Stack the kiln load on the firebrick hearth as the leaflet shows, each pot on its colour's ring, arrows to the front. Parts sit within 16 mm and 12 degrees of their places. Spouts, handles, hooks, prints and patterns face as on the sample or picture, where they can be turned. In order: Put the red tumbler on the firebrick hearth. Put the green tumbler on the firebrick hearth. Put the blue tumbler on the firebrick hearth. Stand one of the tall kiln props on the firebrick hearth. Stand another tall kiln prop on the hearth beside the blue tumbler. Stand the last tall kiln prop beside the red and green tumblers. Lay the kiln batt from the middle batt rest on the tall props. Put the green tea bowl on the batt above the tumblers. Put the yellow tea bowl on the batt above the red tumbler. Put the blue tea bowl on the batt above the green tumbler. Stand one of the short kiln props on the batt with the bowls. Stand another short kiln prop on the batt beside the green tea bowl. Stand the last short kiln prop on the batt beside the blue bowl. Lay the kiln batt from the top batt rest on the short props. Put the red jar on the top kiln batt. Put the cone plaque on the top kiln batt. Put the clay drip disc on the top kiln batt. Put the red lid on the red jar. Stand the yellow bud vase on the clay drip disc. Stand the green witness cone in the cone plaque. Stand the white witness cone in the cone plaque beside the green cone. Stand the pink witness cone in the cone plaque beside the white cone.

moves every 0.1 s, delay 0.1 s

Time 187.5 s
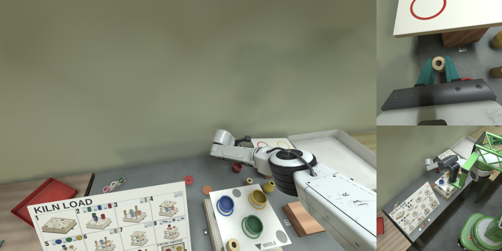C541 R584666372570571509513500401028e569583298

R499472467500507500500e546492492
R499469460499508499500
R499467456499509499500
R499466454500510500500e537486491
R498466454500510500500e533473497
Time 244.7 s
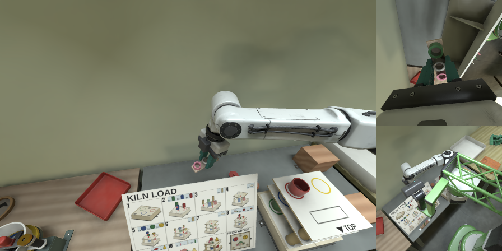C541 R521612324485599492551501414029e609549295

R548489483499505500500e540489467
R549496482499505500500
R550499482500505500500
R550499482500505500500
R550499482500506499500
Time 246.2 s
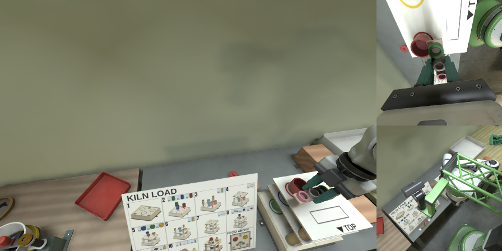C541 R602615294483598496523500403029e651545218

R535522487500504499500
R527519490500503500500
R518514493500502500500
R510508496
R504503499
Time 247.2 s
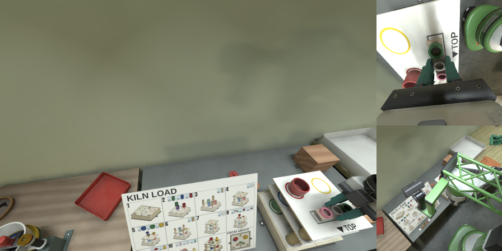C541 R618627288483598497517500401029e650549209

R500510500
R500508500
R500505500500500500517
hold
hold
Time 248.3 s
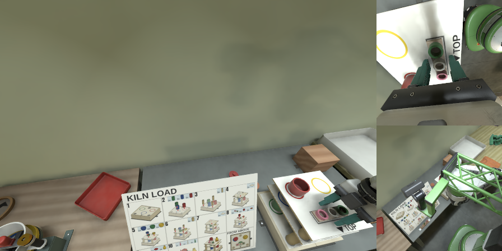C541 R618631288483598497517500401046e649552209

R499482501500500500522
R498472504500498500500
R496467509499495501500
R491473518498490502500
R486484526497486503500e502490541
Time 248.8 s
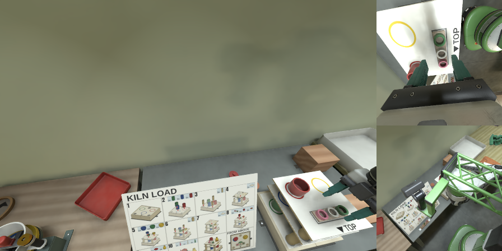C541 R616619291482598495522499403062e650545211

R484493531497483504500e500493547
R484497533497482504500
R483498533497482504500
R483498533497482504500
R484499533497482504500
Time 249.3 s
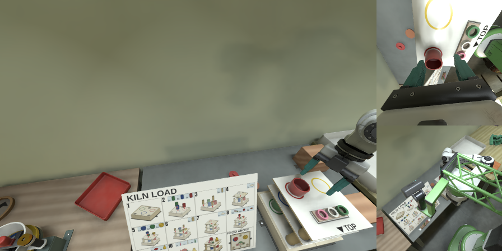C541 R607616310479596482555496417068e648543241

R484501533497483504500
R484504533497483504500e482504546
R484509533498482503500e479506545
R485520532498482503500e475511545
R485531531497483503500
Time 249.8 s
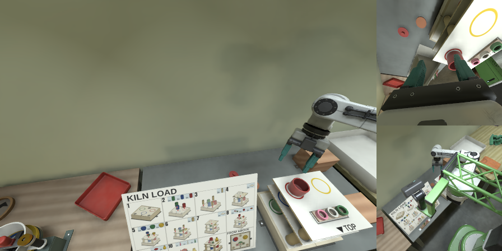C541 R598620328480593470580497440068e637547266

R486538529498484503500
R487542527498486503500
R490546522498488503500
R493550517499490502500e465526525
R496552509e471525516
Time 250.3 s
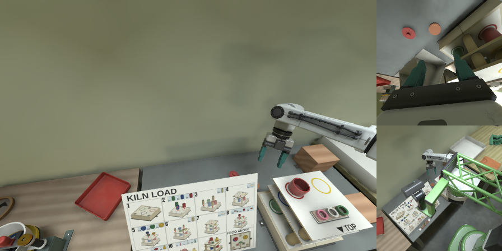C541 R592644341483590460592500462068e618561285

R499552504e475527509
R501548500e478526505
R501540500e480521504
R501527500
R501517499
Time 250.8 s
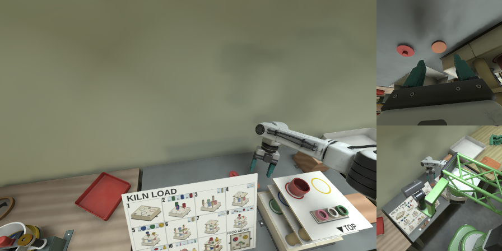C541 R591665342484590460593500462068e607572288

R501507500
R500502500
hold
hold
R500499500500497500500
R499499501500494500500
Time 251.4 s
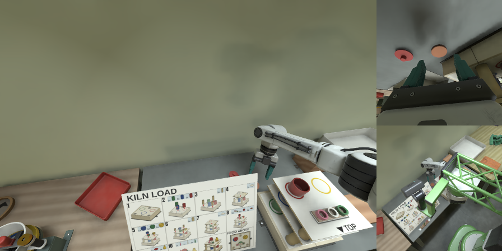C541 R591668342484591461593500463068e605574289

R498500501500491500500
R497503500500489500500
R497511496500491500500
R497519492500494500500
R497524489
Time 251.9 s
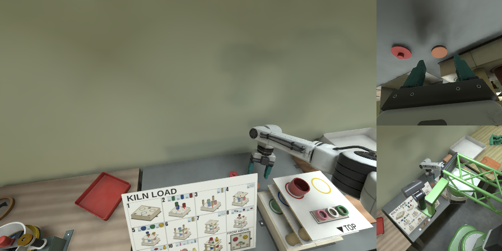C541 R590671341490591459598500478068e601577290

R497525488500499500477
R498520491
R499513494
R500506497
hold
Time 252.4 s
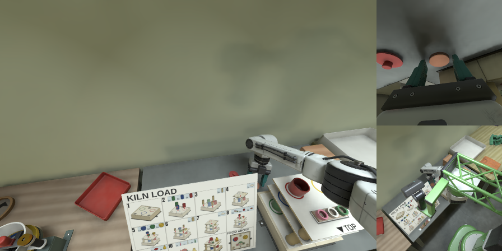C541 R589682336491590458598500480052e598582288

hold
hold
R500499500500500500497
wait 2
R500492500e508492500
R500482500
R501468500
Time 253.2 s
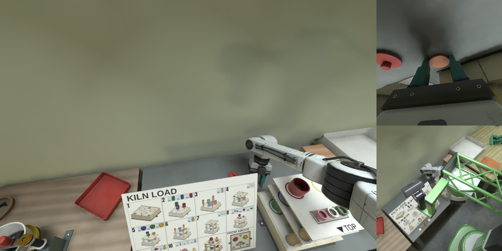C541 R589679336491591458598500480047e601579288

R500456500
R500448500e531471493
R500446499500500500500e528469495
R500446500e524468494
R500446499e520471495
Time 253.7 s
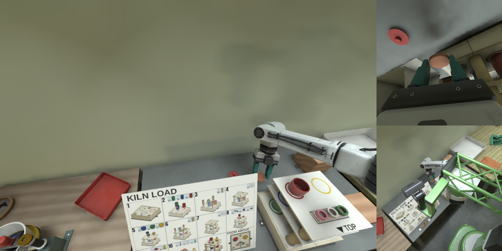C541 R589658336492591459598500480047e615568285

R505447497499502500500e520472492
R511449493499505500500e522474487
R522457486499509501500e527476478
R531468479500513501500e531481469
R539482475500515500500e530489464
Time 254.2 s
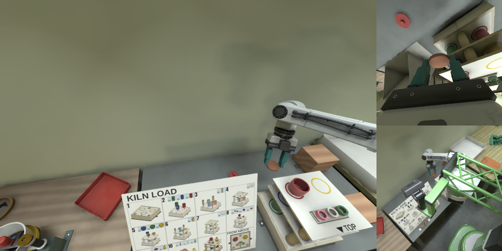C541 R596629332488591460595500470047e631552274

R542491473499516500500e527494461
R543497472499517501500e524497460
R543499472500517500500e521498460
R539499475500515500500e516499465
R533499480499513500500e511499473
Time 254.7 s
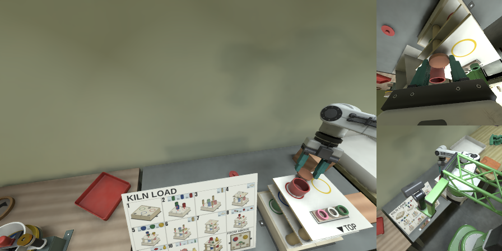C541 R619625317476591466582500443047e643549253

R523500486499509500500e507499481
R513500491500505500500
R506499496
hold
hold
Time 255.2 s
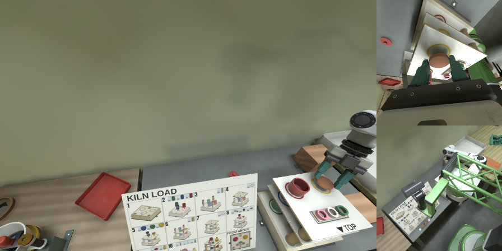C541 R628625312472591469575500433047e646549247

hold
R502505501
R503511503
R502512503
R500508501500501500519
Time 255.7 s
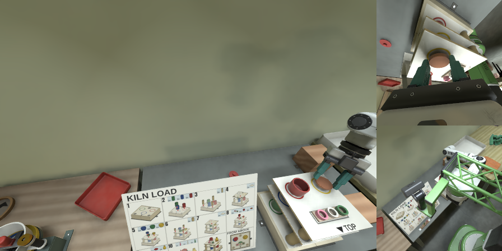C541 R628629313472590468575500434047e645552249

R500504500
hold
hold
hold
hold
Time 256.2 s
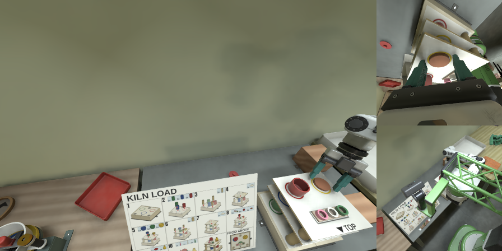C541 R628630313471591469574500433066e645552249

hold
hold
R499492500
R496484502500500499467
R485480509501503498500e501487504
R472480516502507497500e500486506
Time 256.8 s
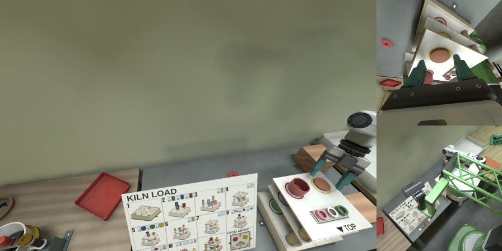C541 R626624315472591470573499432066e645549249

R462483522503509496500e497491512
R456489525503510496500e494496517
R453494526503511496500e492499520
R454499526503511496500e490502522
R457509525503510496500e488506523
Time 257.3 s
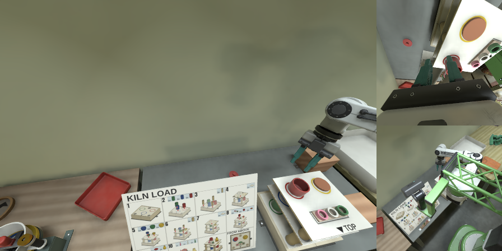C541 R603619328475595480559498419033e642547259

R460521523503510496500e485513525
R464532520502509497500e484518522
R468538518502507497500
R472542516502506497500
R474543515503506497500
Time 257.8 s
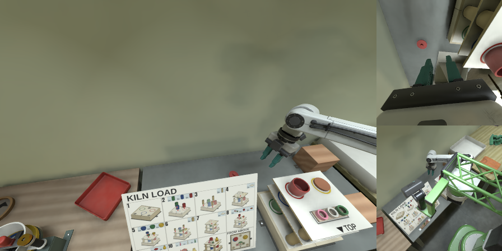C541 R584636338479597486546498411033e632557271

R475543515503507498500e479525516
R475544515502506498500
R476544514502506497500
R476543513502506497500
R479538512502505497500
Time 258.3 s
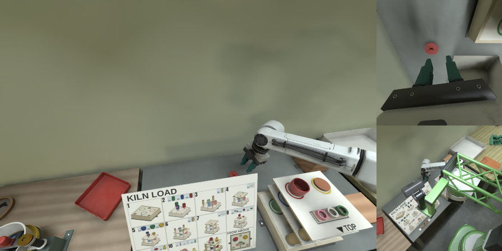C541 R570660346482598492535499406033e618571280

R483532510502504498500e477517511
R490523506e485511507
R496514503501501499500
R499506501
hold
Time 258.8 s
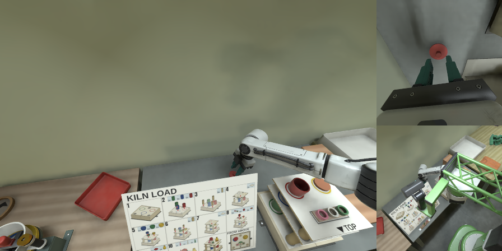C541 R565671349484599494532500405033e611577283

hold
R500500500
hold
R500504500
R500509500
R499515500
R500518500500501500477
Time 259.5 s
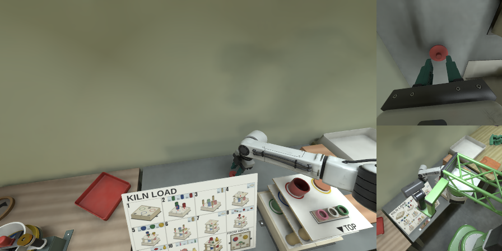C541 R565674349484599494532500405033e609579283

R500515500
R500510500
hold
R500501500
hold
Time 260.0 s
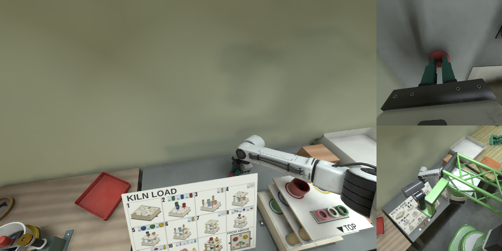C541 R565680349484599495531500405015e606581283

hold
R500500500500500500494
R500500500500500500504
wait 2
R500492500
R500482500
R501466499e517481499
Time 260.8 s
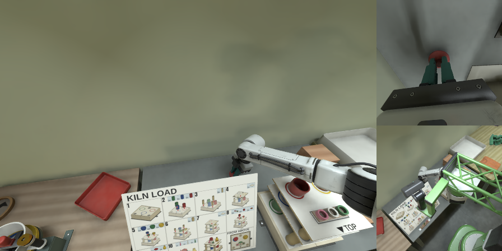C541 R565676349484599495531500405015e608580283

R502455498e522474498
R507450492e528473492
R512451485e531474486
R517452480e533474481
R519453478e532473478
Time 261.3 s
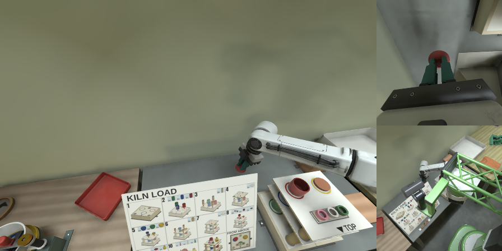C541 R570651344484599495531500405015e623566278

R519455477e529474477
R519455477e527474476
R520455476e525473475
R521455476e523473474
R521457475e522473471
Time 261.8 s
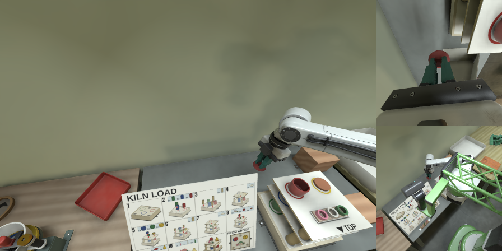C541 R581627331484599495531500405015e638552264

R523460472e521473468
R527468468e520478462
R530478465e518483458
R528488466
R525495470
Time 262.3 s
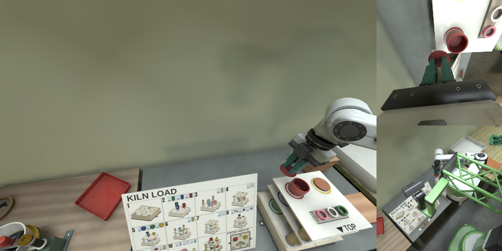C541 R595613314484599495531500405015e648541244

R518499479
R511500487
R505500494
hold
hold
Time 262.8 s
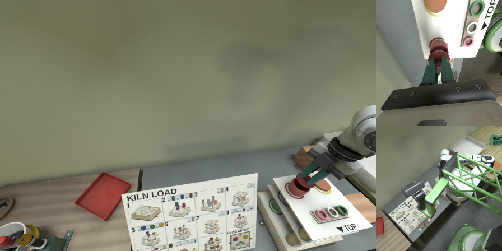C541 R600612308484599494531500405015e650541235

hold
R500503500
R500506500
R500508500
R500509500
R499509500
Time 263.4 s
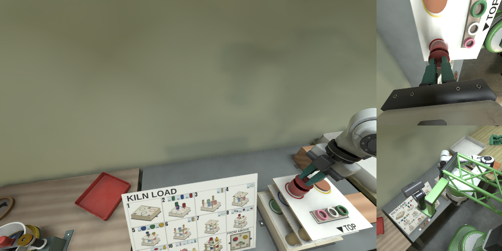C541 R600616308484599494531500405015e649543236

R500508500
R500507500
R500505500500500500516
hold
hold
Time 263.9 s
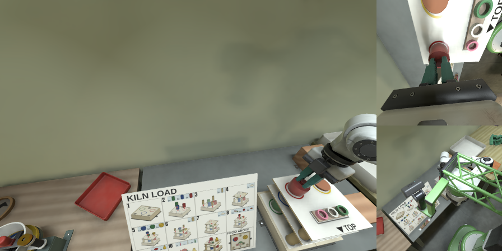C541 R600619308484599494531499405015e649545236

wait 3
R500500500
hold
hold
R500495500
R500489500
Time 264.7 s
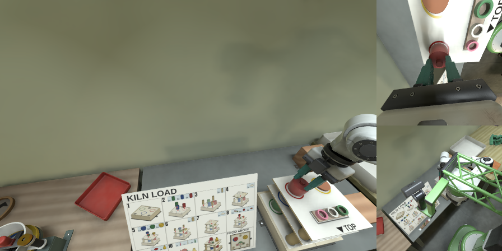C541 R600619308484599494531500405031e649545236

R500482499e502486498
R500479499e502484498
R500483500e501487500
R500489500e501493499
R500495500
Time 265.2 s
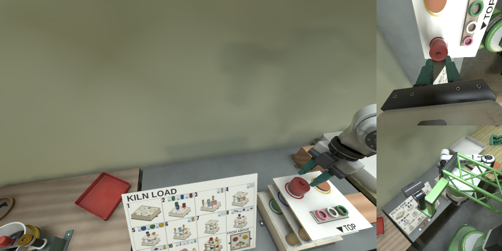C541 R600610308484599494531500405031e650539236

R500498500
hold
hold
B499499500
B494496500
B486491500
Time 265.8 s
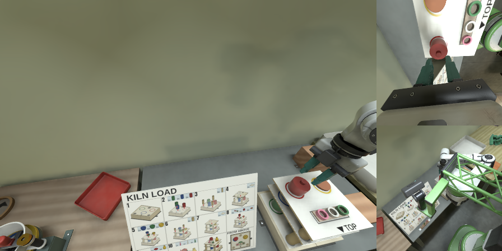C541 R600609308484599494531499405031e650538235

B479486500
B473482500
B468479500
B463477500
B460475500
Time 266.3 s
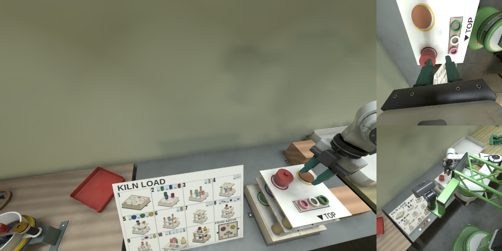C541 R600609308484599494531499405031e652538234

B459473500
B459473499
B460474499
B463476500
B467478500
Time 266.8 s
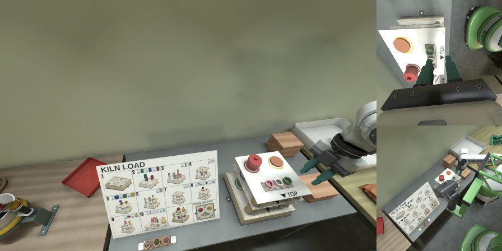C541 R600609308484599494531500405031e651538234

B472481500
B477485500
B484490500
B491494500
hold
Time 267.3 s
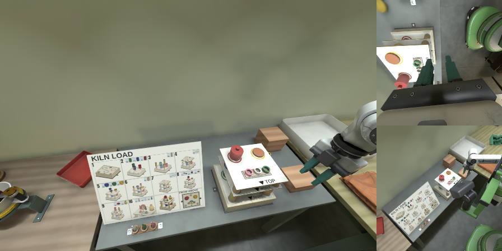C541 R600609308484599494531500405031e650538236

hold
hold
hold
R501503505500502500510
R502507511500506501500
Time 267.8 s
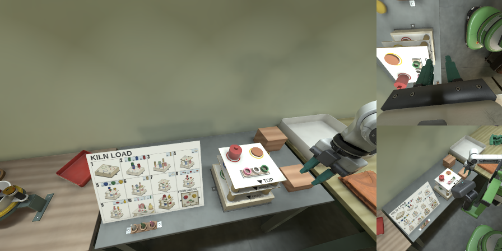C541 R600609308484599494531500405031e650539236

R504512520501511502500
R506516527501514502500
R508519532501516502500
R508521533501518502500
R508521533501518502500
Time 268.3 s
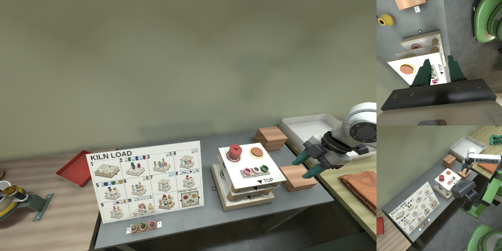C541 R603617321479598500507501400041e647547243

R508521534501518502500e492515518
R508522534501518502500e491515518
R508523534502518503500e490517518
R508524534502517503500
R509526534501517502500
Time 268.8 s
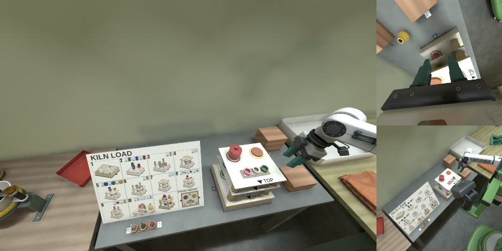C541 R607630339476597509474502404041e642557254

R508527534501518502500
R508528534502518502500
R509528534502518502500
R509528534501518502500
R509528534501518502500
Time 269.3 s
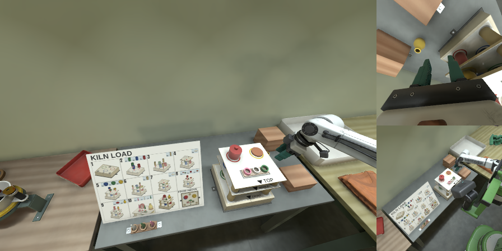C541 R612645358476595518444501417041e632568266

R508527533502517502500e475513527
R508524530502515501500
R507519525501513501500
R505513517501509501500
R502508510501506501500
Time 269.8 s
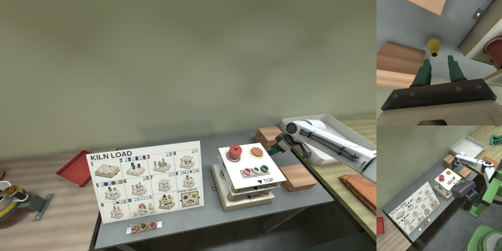C541 R616658373478594525423500436041e618573278

R501503505
hold
hold
hold
R500505500
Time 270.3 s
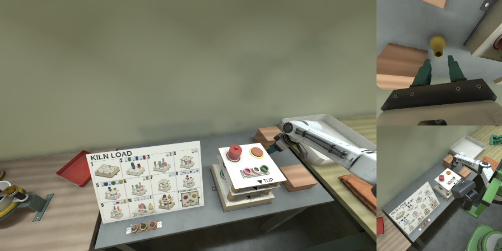C541 R616659375479594527421500439041e617574279

R500511501
R499517501
R500520501500500500477
R500517500
R500510500
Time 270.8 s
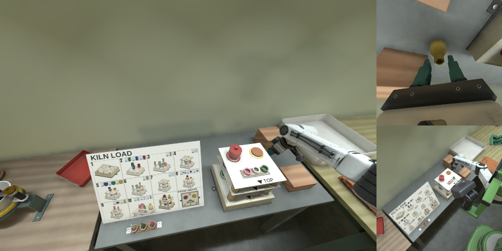C541 R616668376479594527421500438041e610577283

R500504499500500499500
hold
R500500500
hold
hold
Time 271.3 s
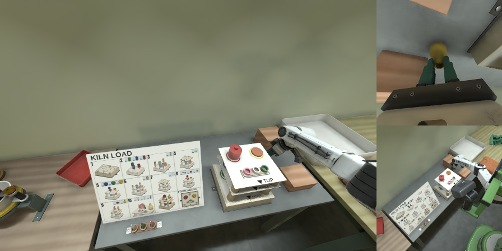C541 R616669375479594527421500438023e609578284

R500500500500500500493
R500500500500500500504
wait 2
R500492499
R500481500
R501465500e526483488
R500454500e530477487
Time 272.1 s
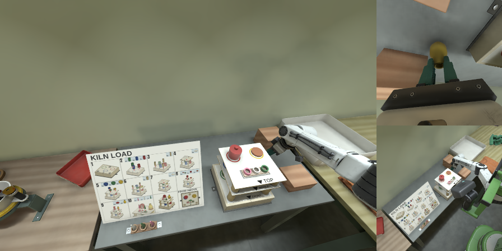C541 R616664376480594527421500438023e615575280

R499447499e529475486
R496446497e526474487
R490447493
R483450488
R477453485
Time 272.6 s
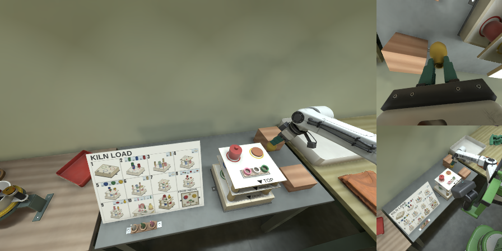C541 R613636373480594527421501439023e630561272

R475454483e518478484
R471458480e516478485
R467464477
R462474474
R459483472
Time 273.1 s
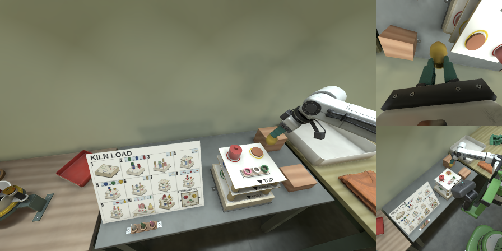C541 R598614362480594527421501439023e637553264

R461491474e505499491
R466495478e503498495
R477497484
R486498490
R493499495
